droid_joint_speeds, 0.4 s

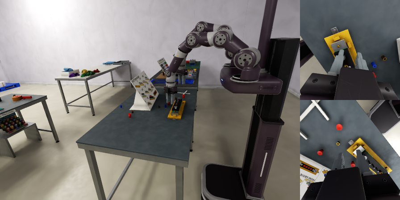R joints 15 29 34 88 0 30 111, 446 -293 180, -1 0 -100, -81 59 1, 34. L joints -22 51 26 71 -5 32 86, 496 23 113, 3 4 -100, 86 -52 0, 34. Torso joints 870. Base. Camera 284 1106 569, 30 -88 -36, -95 -30 -7

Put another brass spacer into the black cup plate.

[0.00, 0.00, 0.00, 0.00, 0.00, 0.00, 0.00, 0.63, 0.40, 0.15, -0.05, -0.09, -0.06, -0.23, -1.92, 0.64, 0.000, 0.000, 0.000, 0.000]
